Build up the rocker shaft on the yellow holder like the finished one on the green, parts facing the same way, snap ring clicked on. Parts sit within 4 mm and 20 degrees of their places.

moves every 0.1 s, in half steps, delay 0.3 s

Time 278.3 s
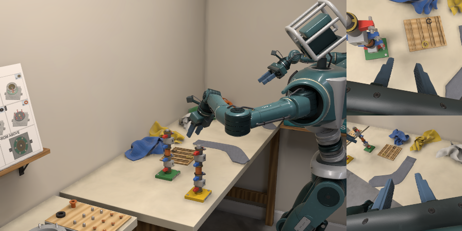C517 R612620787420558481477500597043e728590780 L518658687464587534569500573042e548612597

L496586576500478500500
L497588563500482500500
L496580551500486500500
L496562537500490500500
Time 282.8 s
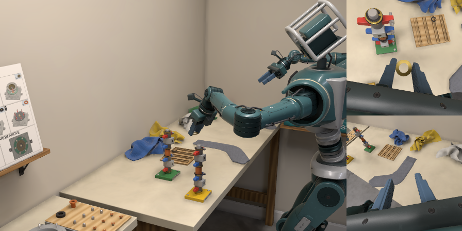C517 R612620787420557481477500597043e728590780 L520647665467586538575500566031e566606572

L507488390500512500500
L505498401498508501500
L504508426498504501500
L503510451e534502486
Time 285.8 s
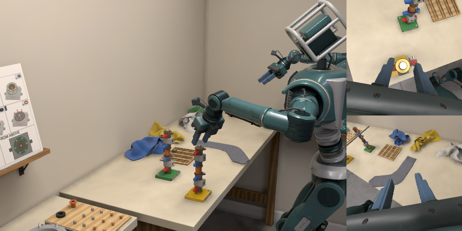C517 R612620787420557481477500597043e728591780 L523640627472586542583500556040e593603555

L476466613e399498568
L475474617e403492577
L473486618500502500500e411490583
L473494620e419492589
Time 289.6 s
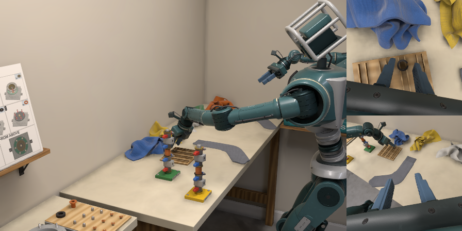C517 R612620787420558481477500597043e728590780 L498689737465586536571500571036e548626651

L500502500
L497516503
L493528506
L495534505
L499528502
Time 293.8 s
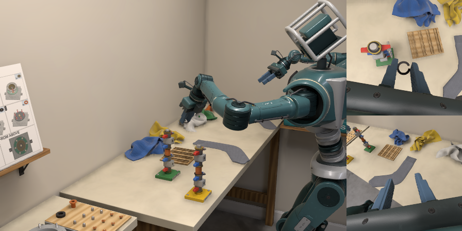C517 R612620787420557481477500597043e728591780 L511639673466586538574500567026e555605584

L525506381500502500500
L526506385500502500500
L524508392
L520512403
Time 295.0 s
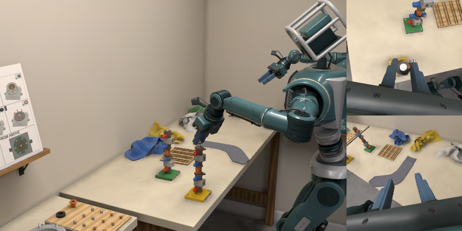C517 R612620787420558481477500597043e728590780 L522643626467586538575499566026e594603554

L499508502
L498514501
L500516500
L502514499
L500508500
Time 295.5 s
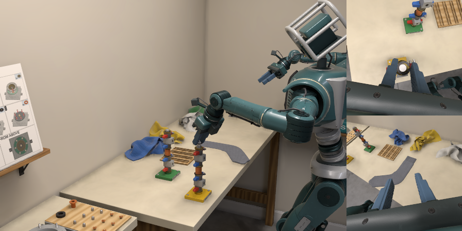C517 R612620787420558481477500597043e728590780 L521644626467586538575499566026e594603554

hold
hold
hold
L500500500500500500505
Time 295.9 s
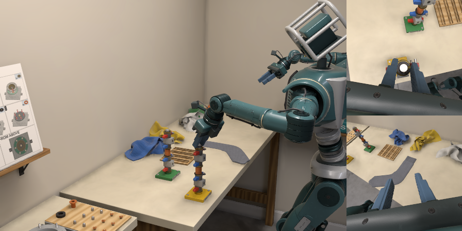C517 R612620787420558481477500597043e728590780 L522647626467586538575499566026e594603554

hold
hold
hold
L500496500
L499488502
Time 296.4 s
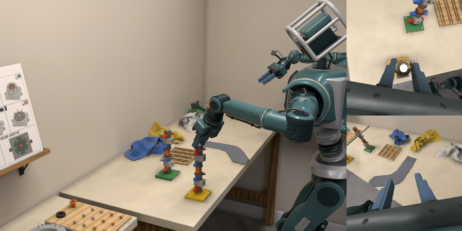C517 R612620787420558481477500597043e728590780 L522647626467586538575499566031e594603554

L499486502
L499492502
hold
hold
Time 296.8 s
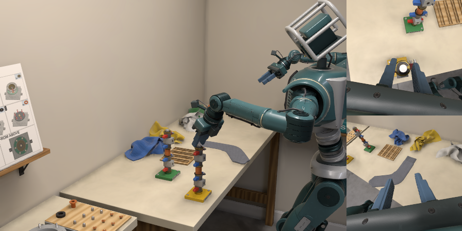C517 R612620787420558481477500597043e728590780 L521645626467586538575499566031e594603554

L500500500500500500490
hold
hold
hold
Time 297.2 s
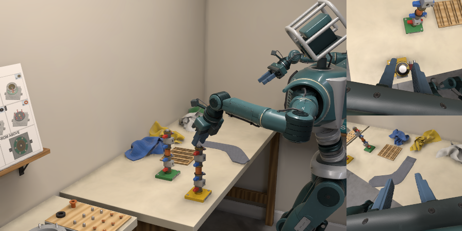C517 R612620787420558481477500597043e728590780 L521644627467586538575499566028e594603554

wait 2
L500504500
L499508498
L499510498
L498512501
L498512501
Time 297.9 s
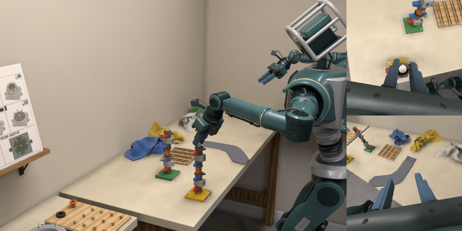C517 R612620787420558481477500597043e728590780 L521645627467586538575499566021e594603554

L500516500
L500522500
L500526500
L500532500
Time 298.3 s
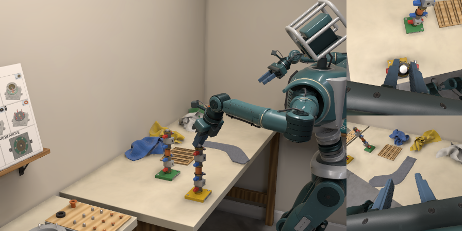C517 R612620787420557481477500597043e728590780 L521646626467586538575500566021e594603554

L500536500
L498540501
L496504499500500500500
L496504501499500496500
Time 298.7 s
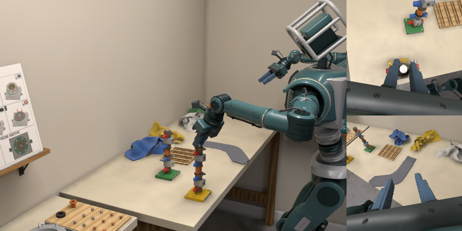C517 R612620787420557481477500597043e728590780 L521646626465585539575500566021e595603554

hold
hold
hold
hold
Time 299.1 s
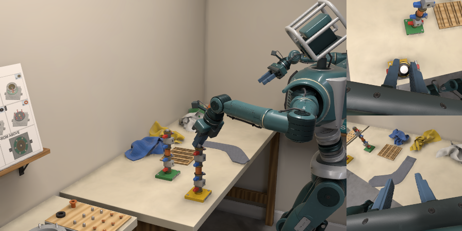C517 R612620787420558481477500597043e728590780 L521646626466585539575500566021e594603554

L502500501497502497500
L502496501497502497510
L502494499499500498500
L500496500
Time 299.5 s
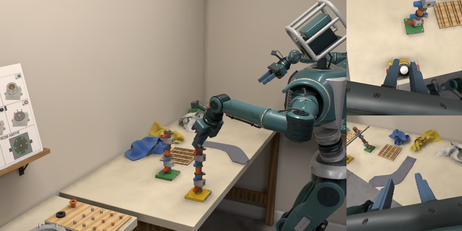C517 R612620787420557481477500597043e728590780 L521646627467586538575500566021e594603554

hold
hold
L500506500
L500510500
hold
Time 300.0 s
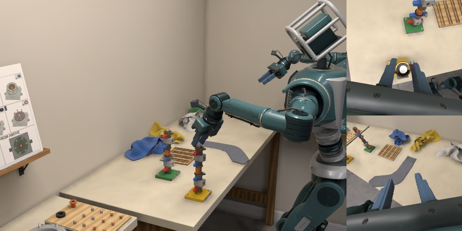C517 R612620787420558481477500597043e728590780 L521645627467586538575499566031e593603554

hold
hold
L500500500500500500490
hold
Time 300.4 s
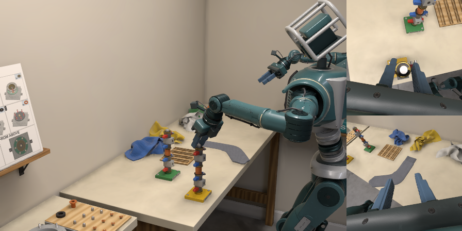C517 R612620787420558481477500597043e728590780 L521647627467586538575499566031e593603554

hold
hold
hold
L500498500
hold
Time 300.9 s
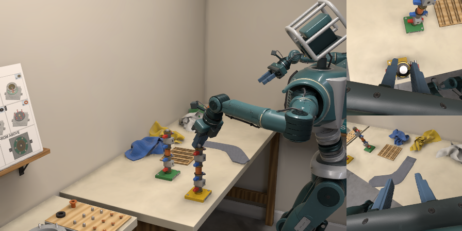C517 R612620787420558481477500597043e728590780 L521647627467587538575499566026e593603554

hold
hold
hold
L500498500500500500514
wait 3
L503494495
L509480489
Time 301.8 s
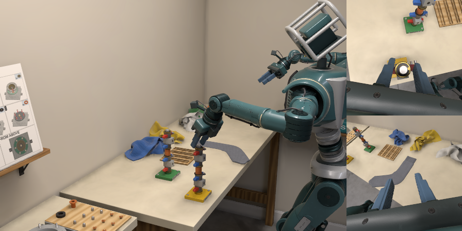C517 R612620787420558481477500597043e728590780 L521646627467587538575499566040e593603554

L518464476500500500506
L529454463
L536450450500500500514
L540454443
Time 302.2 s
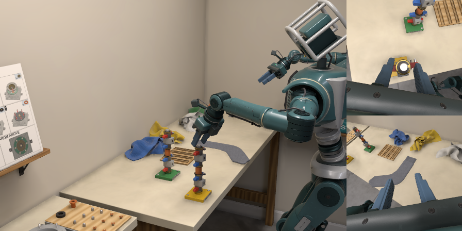C517 R612620787420558481477500597043e728590780 L523642624468587538575499566041e596603553

L543458438500500500509
L544458436e564514490
L543460438500500500508
L540462441
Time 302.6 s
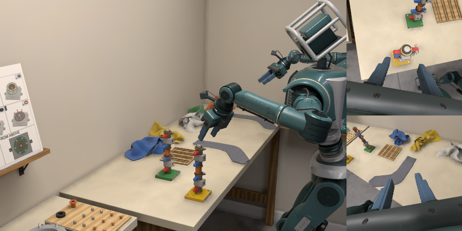C517 R612620787420558481477500597043e728590780 L531632613467586538575499566064e609603551

L532468452499500498503
L524478466
L513488480
hold
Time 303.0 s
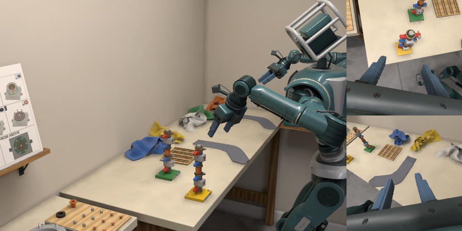C517 R612620787420557481477500597043e728590780 L540624601467586538575499566075e620605550

hold
hold
L500500500
hold
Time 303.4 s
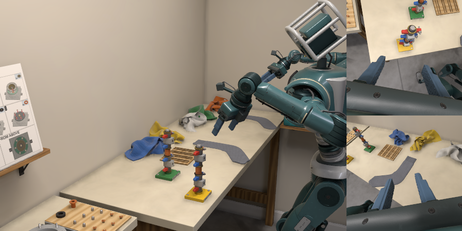C517 R612620787420558481477500597043e728590780 L541622598467587538575499566075e622605550

hold
hold
hold
hold
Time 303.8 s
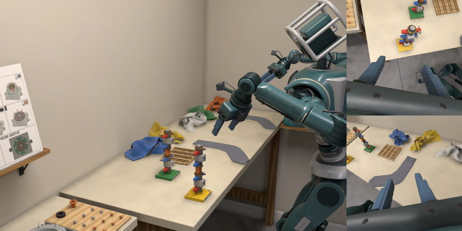C517 R612620787420558481477500597043e728590780 L541622598468587538575499566075e622605550

hold
hold
hold
hold
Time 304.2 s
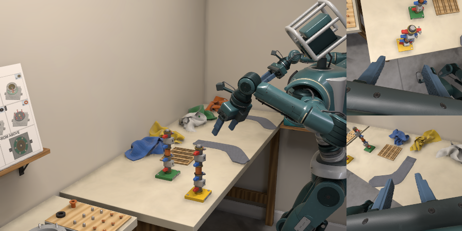C517 R612620787420558481477500597043e728590780 L541622598468587538575499566075e622605550

done
